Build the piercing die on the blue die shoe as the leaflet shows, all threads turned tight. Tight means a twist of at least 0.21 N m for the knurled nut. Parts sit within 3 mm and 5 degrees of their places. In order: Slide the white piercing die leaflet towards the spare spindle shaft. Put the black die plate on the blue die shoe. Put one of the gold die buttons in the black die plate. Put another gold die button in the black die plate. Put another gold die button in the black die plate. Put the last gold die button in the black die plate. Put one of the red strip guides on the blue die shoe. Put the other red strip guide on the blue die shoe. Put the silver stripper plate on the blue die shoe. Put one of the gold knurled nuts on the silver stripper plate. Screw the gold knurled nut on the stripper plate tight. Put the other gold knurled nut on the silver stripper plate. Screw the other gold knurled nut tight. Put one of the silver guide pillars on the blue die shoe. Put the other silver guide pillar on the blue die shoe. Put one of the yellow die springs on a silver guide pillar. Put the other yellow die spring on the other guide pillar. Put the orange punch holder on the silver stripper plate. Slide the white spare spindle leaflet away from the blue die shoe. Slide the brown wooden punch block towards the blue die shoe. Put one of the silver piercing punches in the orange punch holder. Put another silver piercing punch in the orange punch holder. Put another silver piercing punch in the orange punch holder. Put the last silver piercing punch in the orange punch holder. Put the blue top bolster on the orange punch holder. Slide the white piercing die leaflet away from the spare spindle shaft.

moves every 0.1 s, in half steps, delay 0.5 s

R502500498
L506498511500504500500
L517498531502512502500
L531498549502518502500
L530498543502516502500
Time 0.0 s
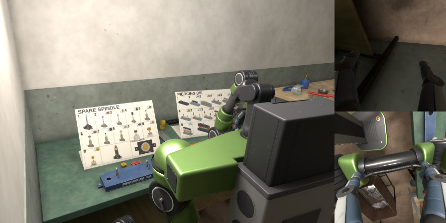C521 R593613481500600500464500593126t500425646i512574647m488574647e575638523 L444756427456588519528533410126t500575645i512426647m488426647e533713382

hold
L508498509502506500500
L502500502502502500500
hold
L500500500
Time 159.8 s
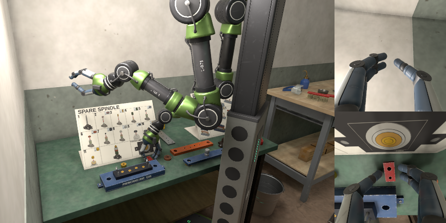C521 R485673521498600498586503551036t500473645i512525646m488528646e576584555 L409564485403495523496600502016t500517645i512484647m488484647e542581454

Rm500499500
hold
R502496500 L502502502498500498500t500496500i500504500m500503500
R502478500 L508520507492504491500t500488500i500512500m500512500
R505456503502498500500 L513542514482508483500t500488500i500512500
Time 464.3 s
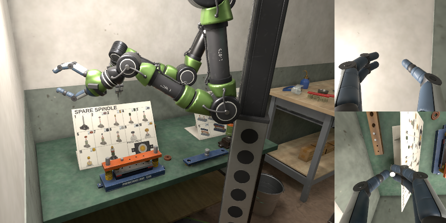C521 R438591555501599513544511411004t500490645i512511646m488512646e526566543 L415552440400496499496600500050t500535645i512467646m488467647e552569441

R527560376490482500500
R533556374489482498500
R539554375489480498500
R543552376487480499500
R548554379487480499500
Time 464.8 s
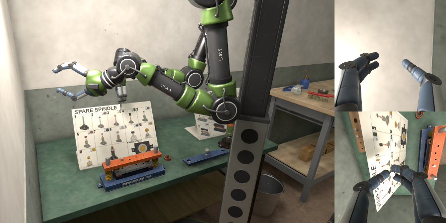C521 R446599530500599511549510413004t500490645i512511646m488512646e532568538 L415551440400496499496600500050t500535645i512467646m488467647e551569441

R553556382489482496500
R556562390489482496500
R557568400491484496500
R546568427491488496500
R531564455493492497500
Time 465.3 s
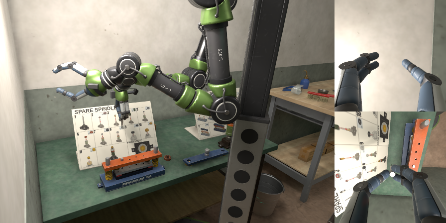C521 R452611504500600504560504420004t500490645i512511646m488512646e535568533 L415552440400496499496600500050t500535645i512467646m488467647e551569441

R518544480
hold
hold
hold
hold
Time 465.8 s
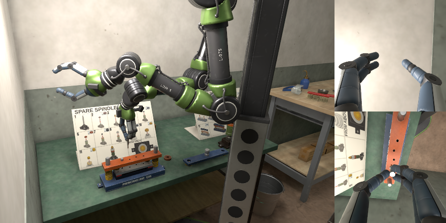C521 R462625483502600499569497427004t500490645i512511646m488512646e538567528 L415552439400496499496600500050t500535645i512467646m488467647e551569441

R502510502502500500500
R501522504504500499500
R501526504
R500524502504500499500
R502518502
R502512502
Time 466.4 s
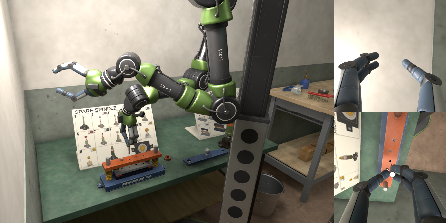C521 R463629481503600497569496428004t500490645i512511646m488512646e538567528 L415552440400496499496600500050t500535645i512467646m488467647e551569441

R504510501
R502508502
R502508502
R502508502
R502508502
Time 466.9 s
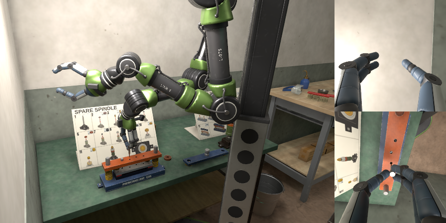C521 R463634482504600500569497428004t500490645i512511646m488512646e537567527 L415552440400496499496600500050t500535645i512467646m488467647e551569441

R502508502
R502506502
hold
hold
hold
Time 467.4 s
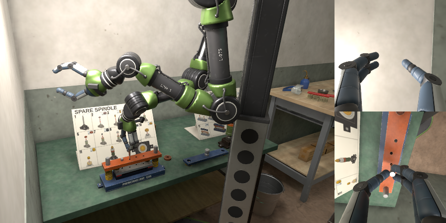C521 R463636482504600500569497428004t500490645i512511646m488512646e537567526 L415552440400496499496600500050t500535645i512467646m488467647e551569441

R502510502
R502522502
R502532500
R502534500
R502534500
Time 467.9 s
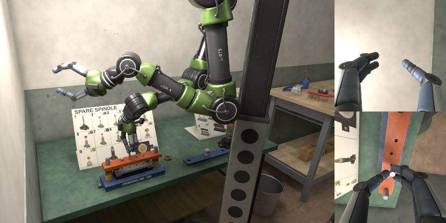C521 R463638482504600500569497428004t500490645i512511646m488512646e536567526 L415552440400496499496600500050t500535645i512467646m488467647e551569441

R504532501
R504524501
R502518502
hold
hold
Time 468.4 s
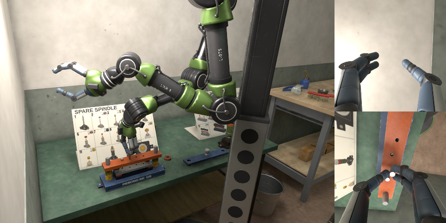C521 R463643482504600500569497428004t500490645i512511646m488512646e536566525 L415552440400496499496600500050t500535645i512467646m488467647e551569441

hold
hold
Rt500501500m500499500
Rt500499500i500499500m500499500
Rt500498500i500502500m500502500
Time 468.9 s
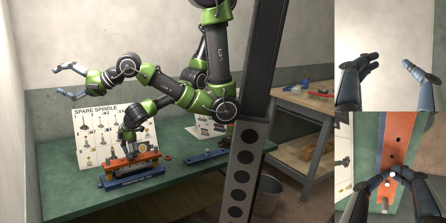C521 R463647482504600500569497428004t500490645i512511646m488512646e535566524 L415552440400496499496600500050t500535645i512467646m488467647e551569441

Rt500497500i500503500m500503500
Rt500496500i500505500m500504500
Rt500492500i500506500m500506500
Rt500491500i500504500m500503500
Rt500492500
Rt500494500
hold
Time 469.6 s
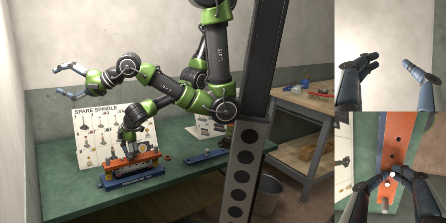C521 R463647482504600500569497428006t500489645i512512646m488514646e534566524 L415552440400496499496600500050t500535645i512467646m488467647e551569441

Rt500498501
hold
Rt500500501
Rt500501500
Rt500502500
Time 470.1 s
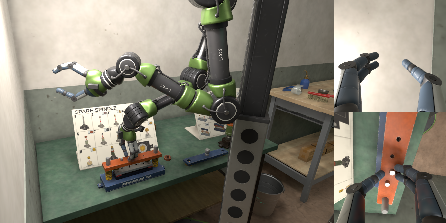C521 R463647482504600500569497428021t500479645i512517646m488518646e534566524 L415552440400496499496600500050t500535645i512467646m488467647e551569441

hold
R504496501
R504474501t500502500
R501448506t500500501i500503500m500502500
R494424528t500499500
R484412559498498500500
R476416591
R475426614500498500500
R478436627
R481438631502498502500
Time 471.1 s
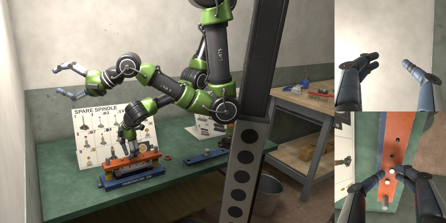C521 R463644482503600500569498428021t500480646i512518646m488518646e535566525 L415552439400496499496600500050t500535645i512467646m488467647e551569441

R483438630
R487436630503500503500
R488432627
R490428625501502504500
R489424623
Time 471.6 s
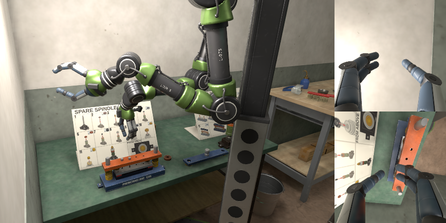C521 R459628499504600499570497429024t500479645i512520646m488520646e541569535 L415552440400496499496600500050t500535645i512467646m488467647e551569441

R487424623500502502500
R485430624
R482440627
R479462631502500502500
R475488634502498502500
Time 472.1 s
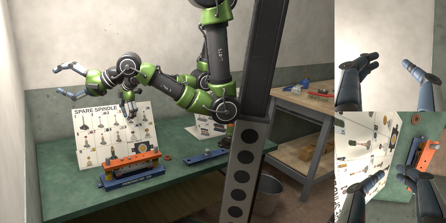C521 R456614526502600499570498429024t500479645i512520646m488520646e547571543 L415552440400496499496600500050t500535645i512467646m488467647e551569441

R475520632
R480546629504498501500
R486572619
R495588611
R503600600
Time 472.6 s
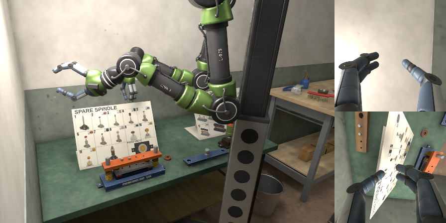C521 R452601552501600499570498428024t500479645i512520646m488520646e546571546 L415552440400496499496600500050t500535645i512467646m488467647e551569441

R509608592502500502500
R517614582
R524620575
R530624563500502502500
R531626551
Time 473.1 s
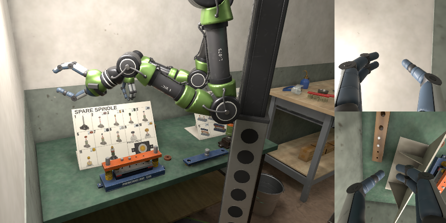C521 R448611578501600500571499429024t500479645i512520646m488520646e544571550 L415552440400496499496600500050t500535645i512467646m488467647e551569441

R527610533
R520590516500500502500
R511556506
hold
hold
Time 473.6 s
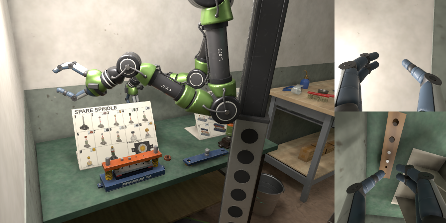C521 R451634596501600501571500429024t500479645i512520646m488520646e544570553 L415551440400496499496600500050t500535645i512467646m488467647e551569441

hold
hold
hold
hold
hold
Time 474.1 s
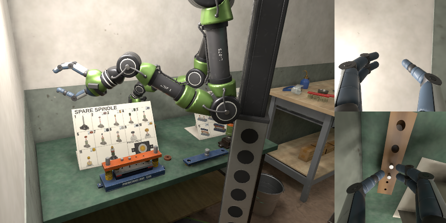C521 R455651600500600500570500429024t500479645i512520646m488520646e543570554 L415551440400496499496600500050t500535645i512467646m488467647e551569441

R502498498
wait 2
R500516498
R500532498498500500500
R500542498
R500542500
R500534500
R502524500
R502514500
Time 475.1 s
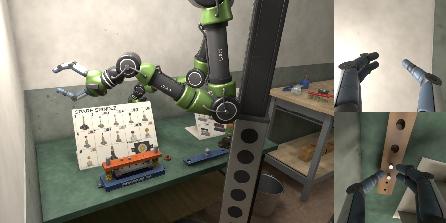C521 R455652600500600500570500429024t500479645i512520646m488520646e543570554 L415551440400496499496600500050t500535645i512467646m488467647e551569441

hold
hold
hold
Rt500504500i500496500m500496500
Rt500505500
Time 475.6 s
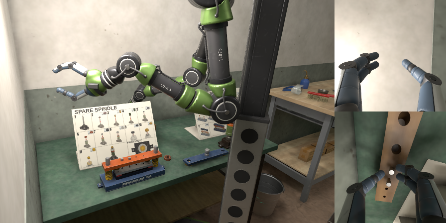C521 R455660600500600499570499429024t500479645i512520646m488520646e539569556 L415552440400496499496600500050t500535645i512467646m488467647e551569441

Rt500505500i500495500m500496500
Rt500505500i500495500m500496500
Rt500505500i500495500m500496500
Rt500504500i500495500m500496500
Rt500501500i500499500m500499500
Rt500503499i500498500m500498500
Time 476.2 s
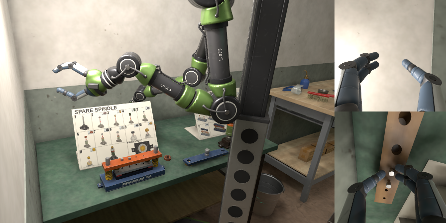C521 R455661600500600500570500429018t500482646i512518646m488517646e539569556 L415551440400496499496600500050t500535645i512467646m488467647e551569441

hold
Ri500498499
Ri500498499m500499499
hold
Rm500499500
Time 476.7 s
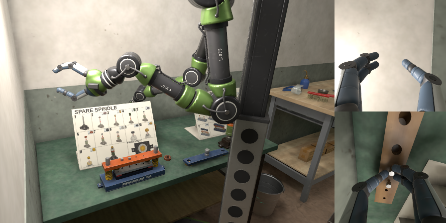C521 R455661600500600500570500429007t500488646i512512647m488512646e539569556 L415551440400496499496600500050t500535645i512467646m488467647e551569441

Rt500502499
hold
R502490498
R502472498
R502444498
R500410498
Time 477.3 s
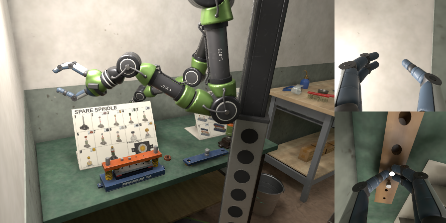C521 R455661600500600500570500429004t500489645i512511646m488511646e539569556 L415551440400496499496600500050t500535645i512467646m488467647e551569441

R494384489502502500500
R482370475502502502500
R479370457
R476370446500504502500
R480374437500506502500
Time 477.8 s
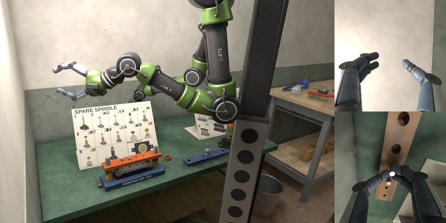C521 R454657600500600500570500429004t500490645i512512646m488511646e541570555 L415552440400496499496600500050t500535645i512467646m488467647e551569441

R485376430501506504500
R494380424501508504500
R501382420499508504500
R511384416499510504500
R518388412497512507500
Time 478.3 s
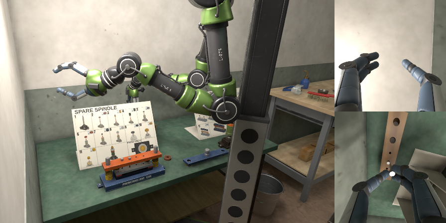C521 R451632594499600501569502428004t500490645i512512646m488511646e545571552 L415551440400496499496600500050t500535645i512467646m488467647e551569441

R527396406497514507500
R536406400495516505500
R540436391496516501500
R536476382497516497500
R527516378499514494500
